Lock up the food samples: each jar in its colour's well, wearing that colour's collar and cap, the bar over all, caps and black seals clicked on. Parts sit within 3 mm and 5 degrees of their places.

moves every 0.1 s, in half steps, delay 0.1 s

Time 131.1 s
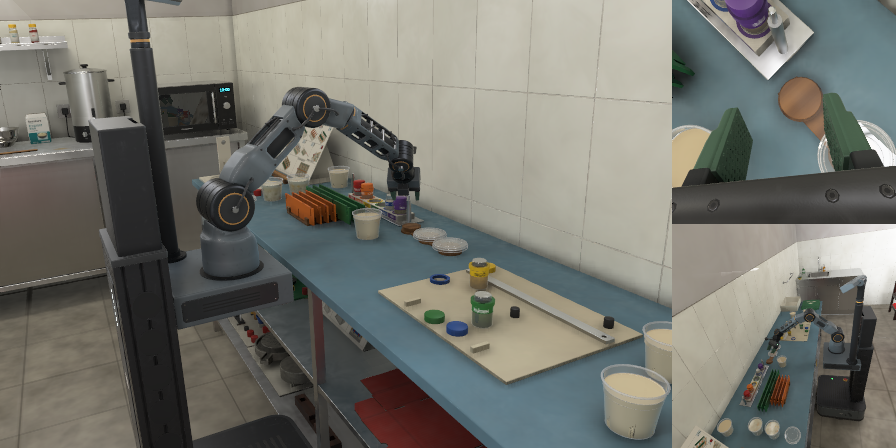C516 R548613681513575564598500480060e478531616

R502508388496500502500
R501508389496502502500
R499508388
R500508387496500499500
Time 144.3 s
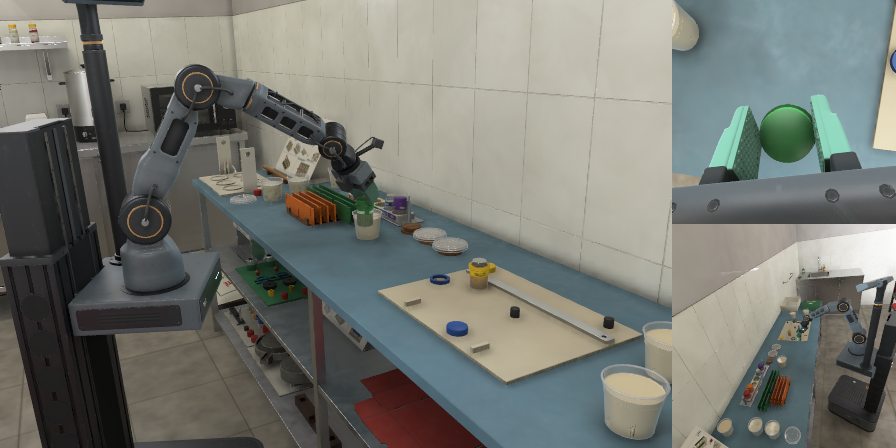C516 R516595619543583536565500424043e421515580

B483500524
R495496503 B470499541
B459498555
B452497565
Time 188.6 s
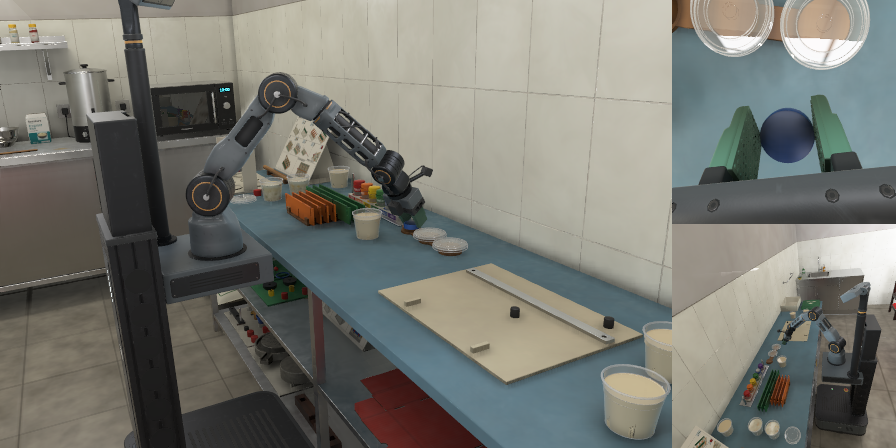C516 R548618647538586535569499427043e462524625

R489494610502482501500
R491496608502482501500
R489496610500482500500
R489498610501482498500
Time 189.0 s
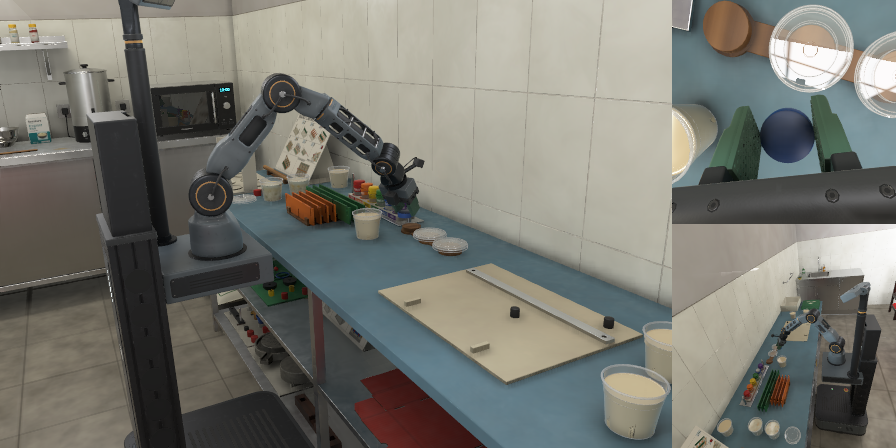C516 R546617670532586539578500437043e462525634

R491500608501484498500
R491500608500484500500
R489500610500482500500
R489500610502482501500
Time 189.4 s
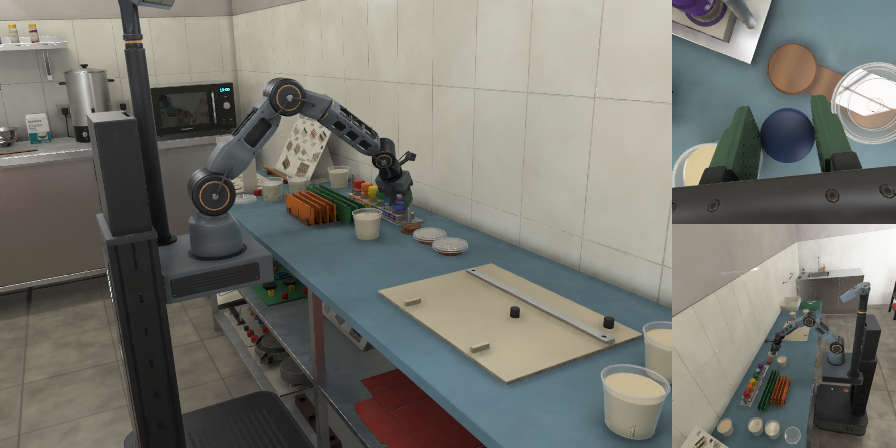C516 R544617694527586543585499447043e464529644

R488500609502482501500
R489500607501482498500
R491500608501484498500
R490500606500484500500
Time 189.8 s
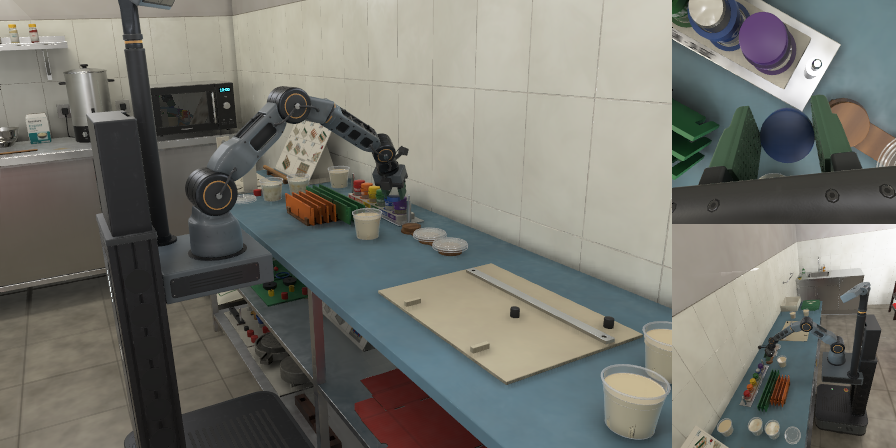C516 R541618720521586547591500460043e466536654

R490502597500484500500
R492504583503486500500
R494504561503490500500
R497506537
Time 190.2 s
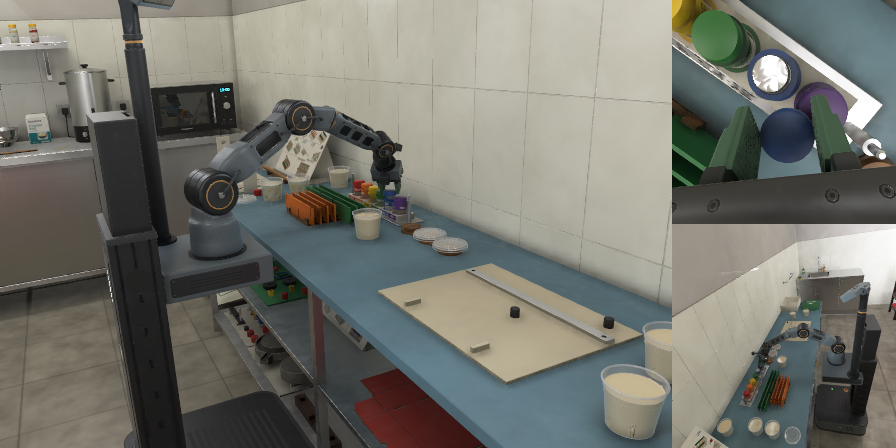C516 R539619735516586549595500468043e467546663

R500504518500498500500
R499502507500498500500
hold
hold
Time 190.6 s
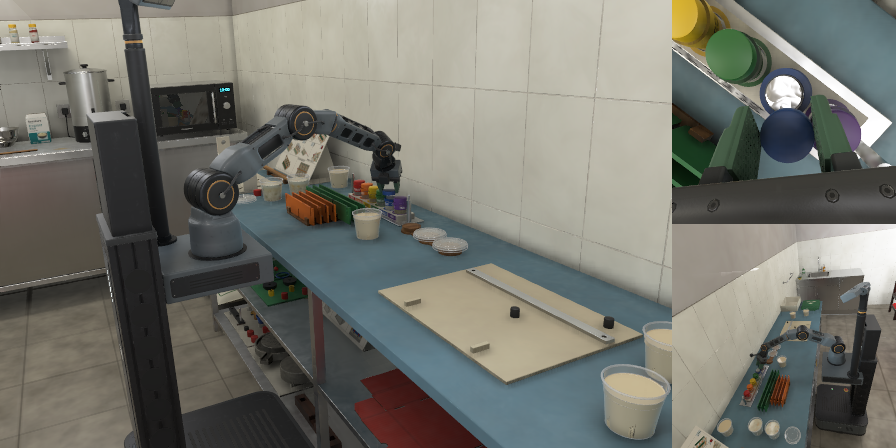C516 R539619737516586549595500469043e468548664

hold
R505500510
R507502522
R511506533
R513508537
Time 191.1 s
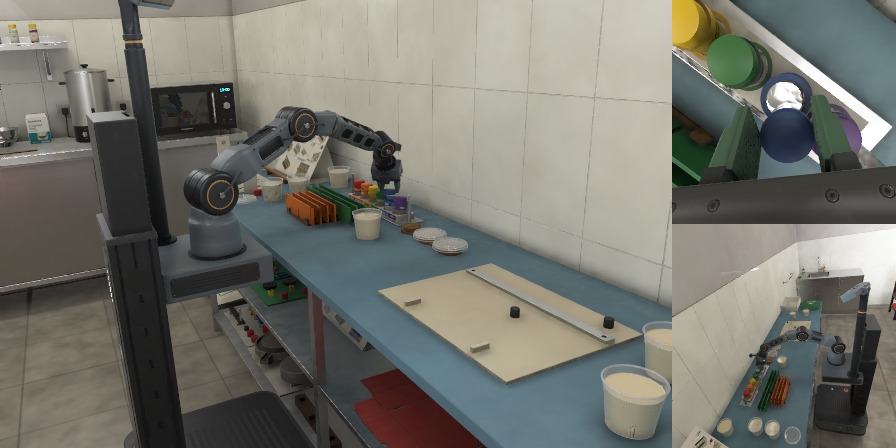C516 R540620741516586549595500469043e469552666

R509514526
R504522511
R502526504
R502526501
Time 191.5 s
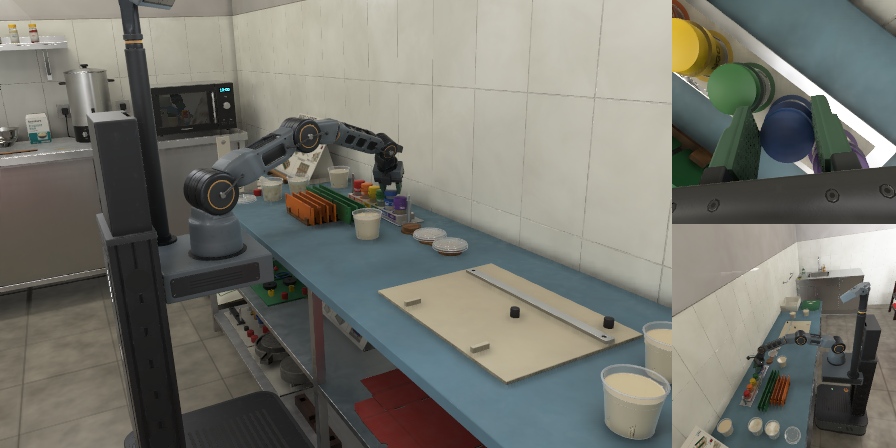C516 R542624745516586549595500469043e470559669

R500524500
R498526499
R500528500
R500526500
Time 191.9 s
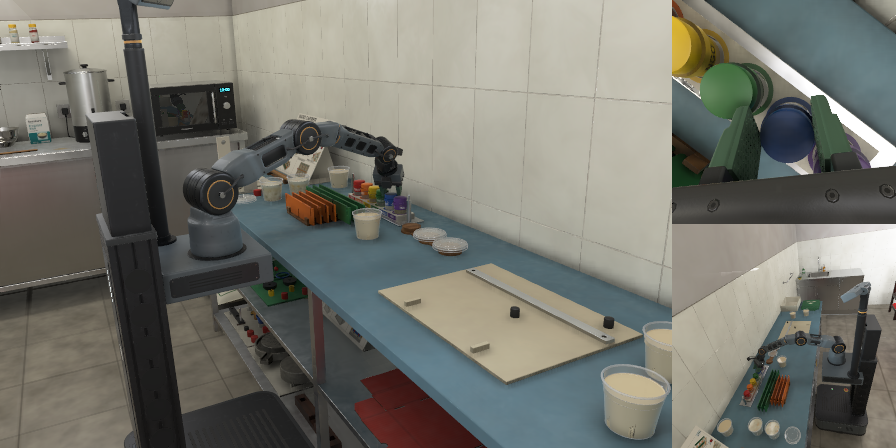C516 R542624745517585550595500469043e470559669

R500518500
R500508500
R498506499
hold
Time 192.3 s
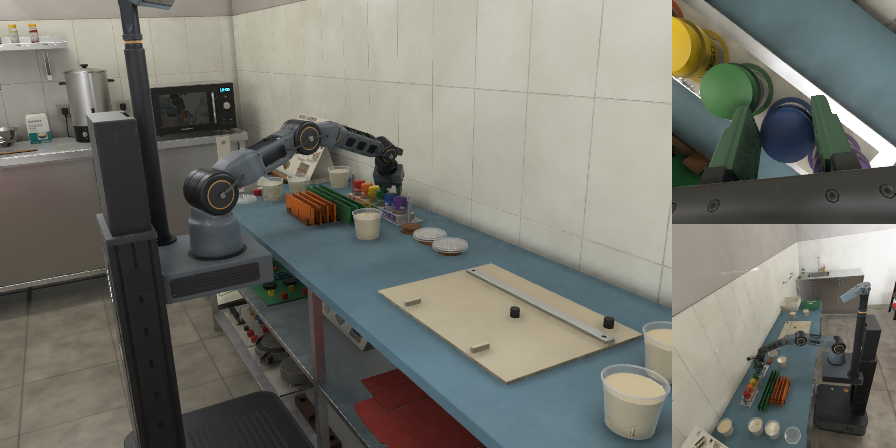C516 R542624745516586549595500469043e470559669

hold
R500500500500500500500
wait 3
R500500500500500500510
R500500500500500500506
hold
hold
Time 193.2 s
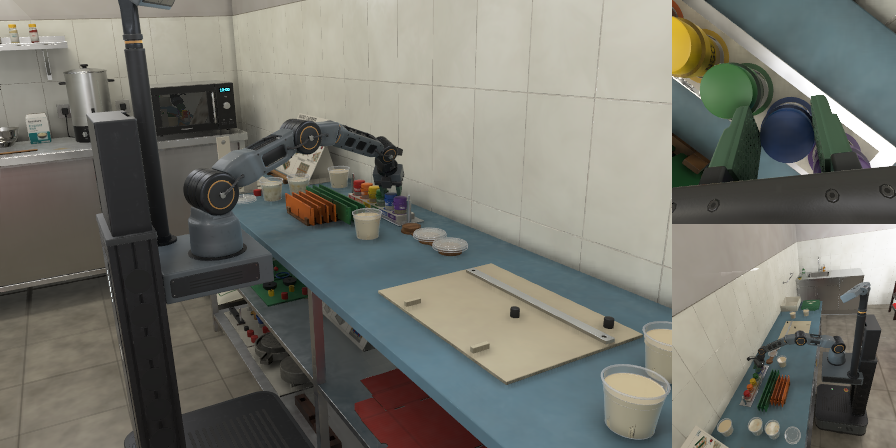C516 R542624745516586549595500469053e470559669

hold
R500492500
R500482497499500502500
R497470482496496502500
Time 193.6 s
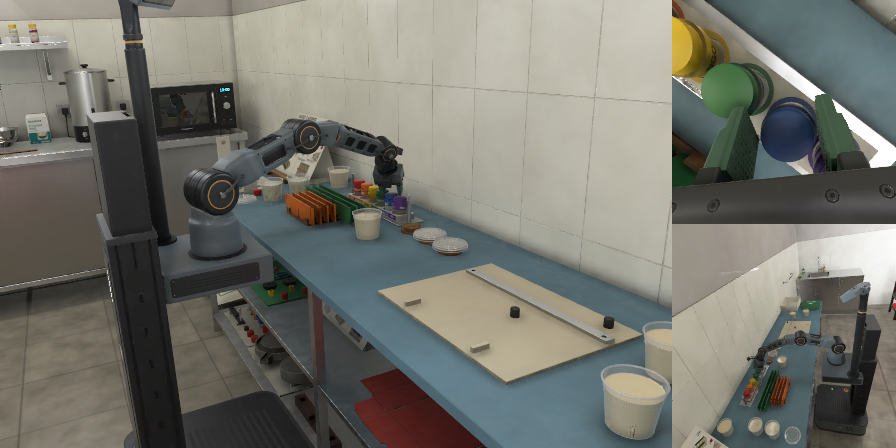C516 R542622745516586549595500469049e470558668

R494462461494490500500
R490464433492484501500
R486472409486478501500
R484480396483474501500
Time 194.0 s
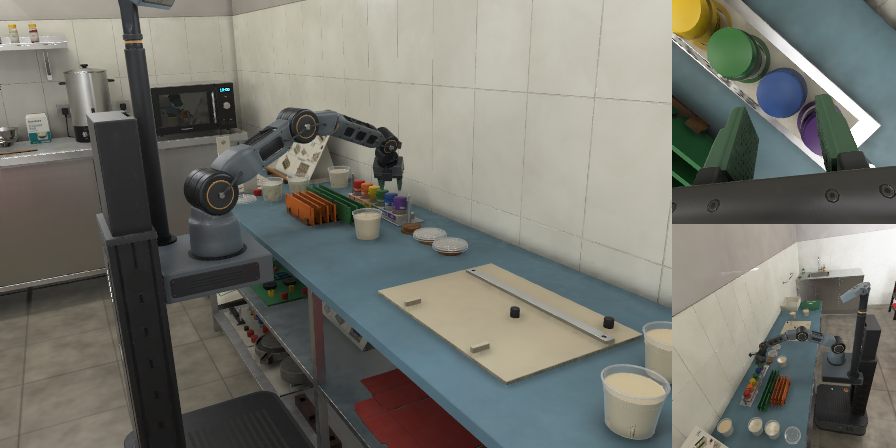C516 R540616732511589545598498480049e468547662

R482484392483474501500
R482488392482474500500
R484490391483472498500
R484492391483472498500
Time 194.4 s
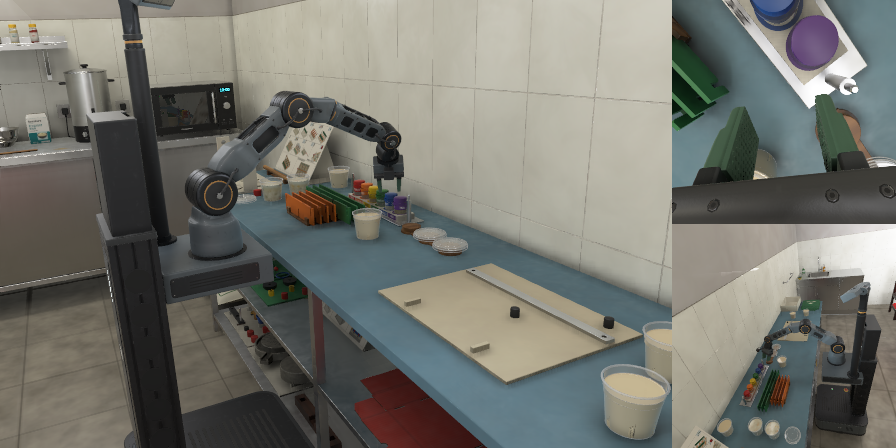C516 R536613709504593535600496499049e466535652

R484492388481474497500
R484494388483474496500
R484496388483474496500
R486500388483474496500
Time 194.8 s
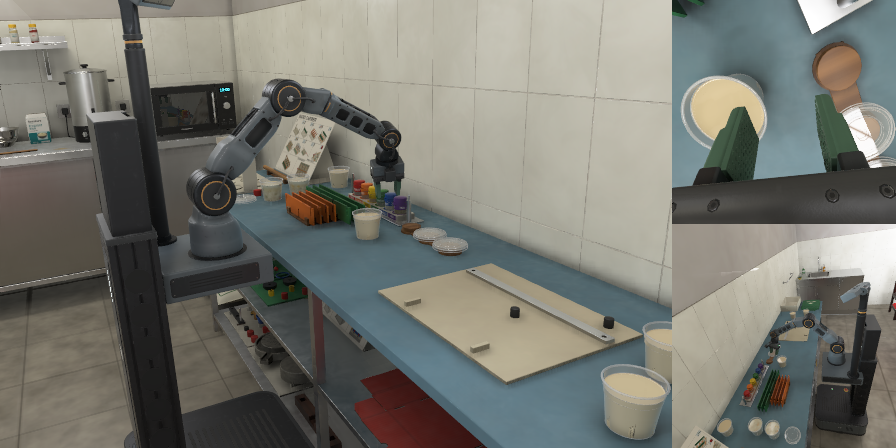C516 R533611686501597525598494519049e461527643

R486500388484474494500
R486502388484474494500
R488502386482474493500
R489504387484474491500
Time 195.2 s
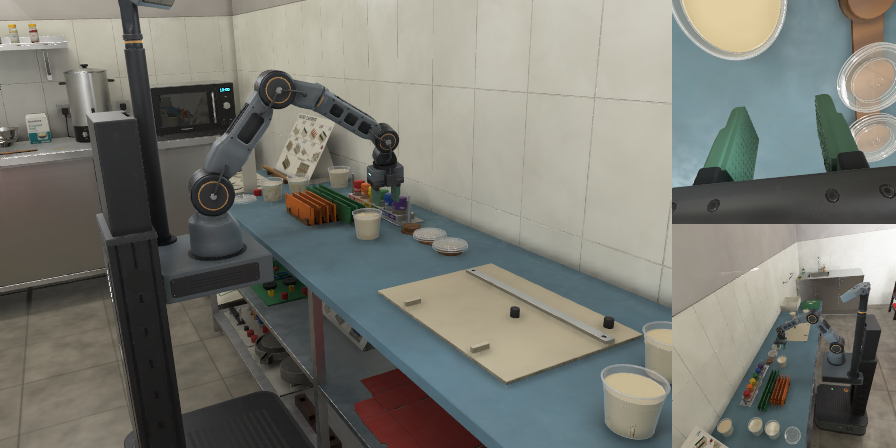C516 R530611662502599514592493538049e457521634

R489504390487476491500
R492504403488480492500
R494504418490482494500
R497504442491486495500
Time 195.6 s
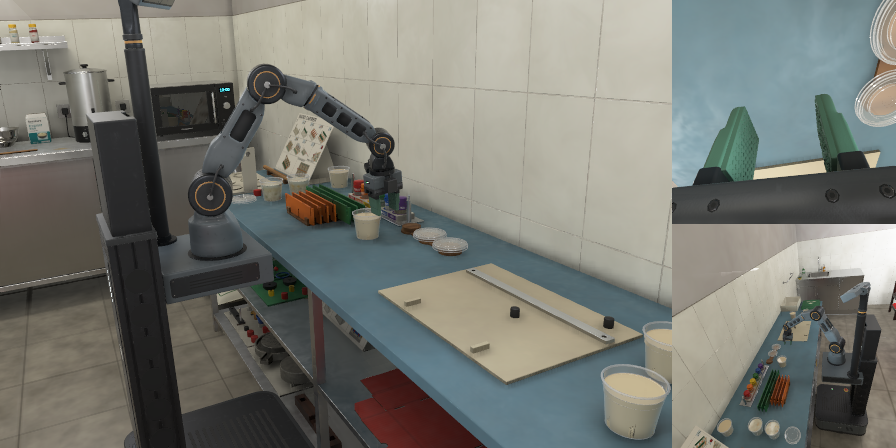C516 R528612642506600507585491553049e453518628

R497504463494492498500
R499502483
R500500494498500499500
hold
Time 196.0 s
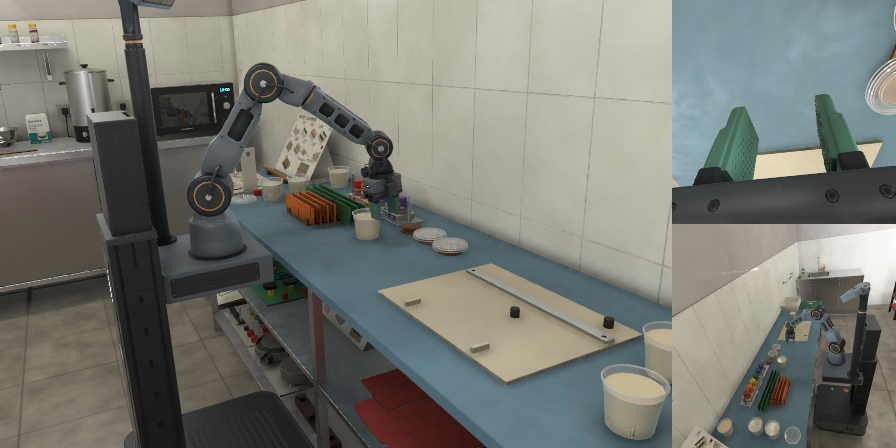C516 R528612637507600505583491556049e452517626

hold
hold
B495500506
B486500517
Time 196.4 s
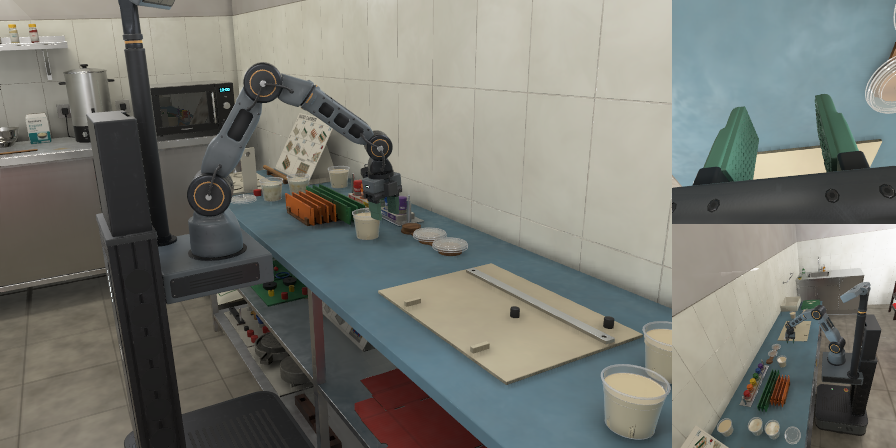C516 R527613637507600505582492557049e452517626

B474499533
R499498502 B463498547
B453498558
R497498500500498500500 B446497564
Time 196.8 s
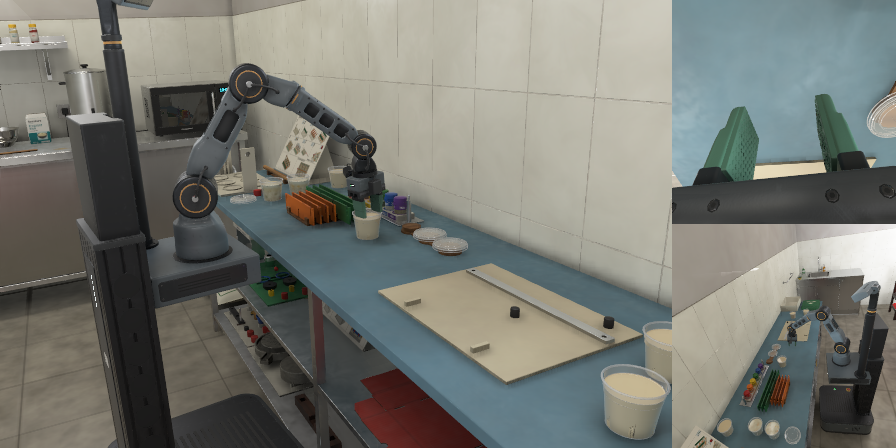C516 R508612647506600506573491568049e437517625

B441496571
R499500502 B438496575
B438496573
B442496570
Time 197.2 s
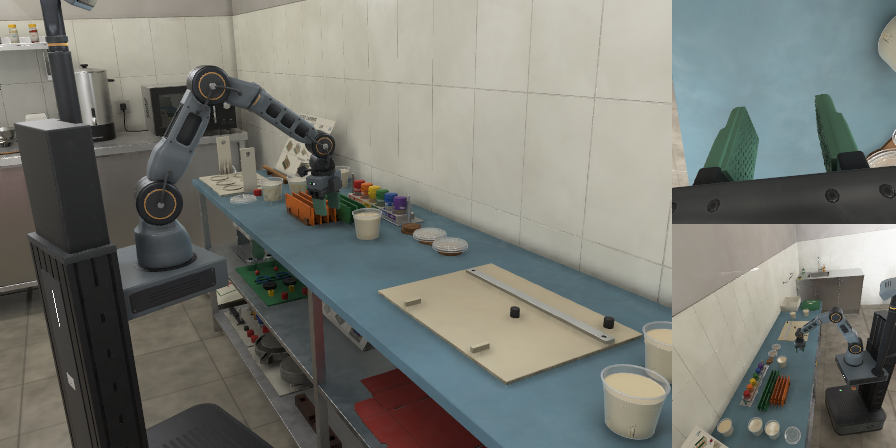C516 R480612655505600507558491581049e413517619

B448497564
B455497553
R501500498 B464498541
R503500500 B475499528
